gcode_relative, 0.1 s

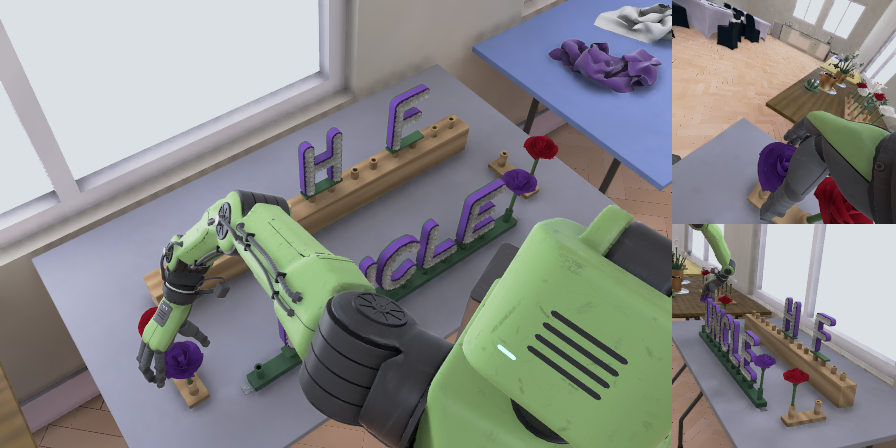R 22 -579 921, 4 21 -98, 99 -17 0, 96, tips 15 -9 124, 21 102 125, 4 102 125, -12 103 121. Base. Camera 325 -31 2055, -51 -34 -79, -56 83 1

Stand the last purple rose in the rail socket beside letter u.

G91 G1 X0.0 Y0.0 Z0.0 A0.0 B0.0 C0.0 S95.6
